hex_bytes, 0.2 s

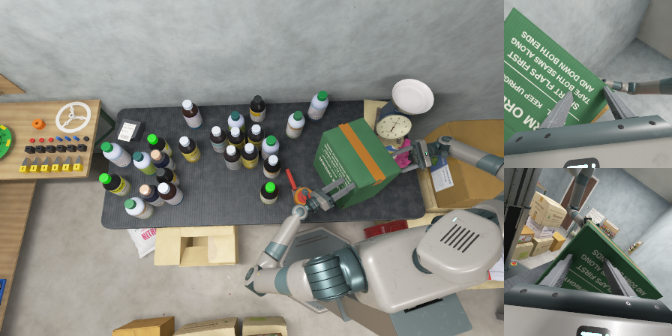R 641 1209 429, -94 16 -31, -35 -47 81, 76. L 416 1195 335, 85 -10 51, 23 -81 -54, 76. Base. Camera 2279, -2 95 32, 100 2 0

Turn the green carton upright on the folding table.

9028A98168428019986848ED8CB7E48587F3688684800800800
